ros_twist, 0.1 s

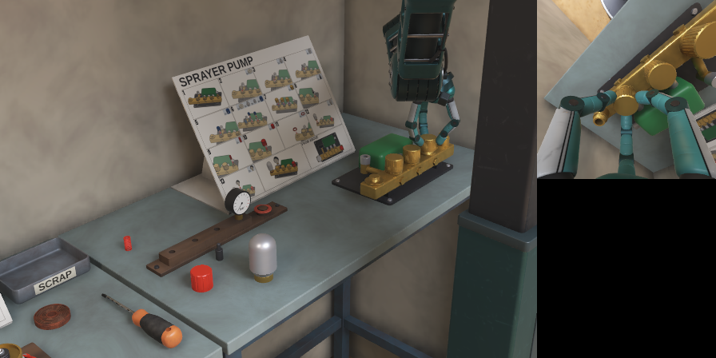R 313 -337 88, 0 0 -100, 93 38 0, 32, tips 0 -26 152, 21 12 152, -21 12 152. Base. Camera -556 896 707, 68 -59 -44, -67 -74 -3

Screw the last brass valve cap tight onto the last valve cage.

twist: {linear: {x: 0.000, y: 0.000, z: 0.000}, angular: {x: 0.00, y: 0.01, z: 0.15}}
gripper: {position: 0.018}
thumb: {thumb_x: 0.000, thumb_y: -0.047, thumb_z: 0.019}
index: {index_x: 0.056, index_y: 0.031, index_z: 0.032}
middle: {middle_x: -0.058, middle_y: 0.029, middle_z: 0.034}
cmd_vel: {linear: {x: 0.000, y: 0.000}, angular: {z: 0.00}}
